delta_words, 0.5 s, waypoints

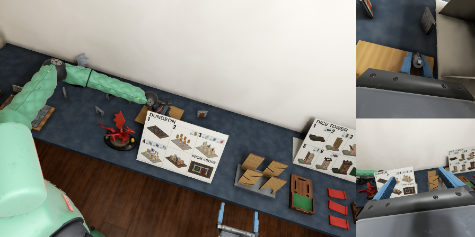R 348 967 307, 25 7 97, 97 -4 -24, 110. L 144 1350 923, 67 68 -28, -36 -3 -93, 21. Base. Camera 2187, 11 81 58, 99 -13 0

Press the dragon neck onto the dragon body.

R right 0 tipaway 0 L up 9 close 20
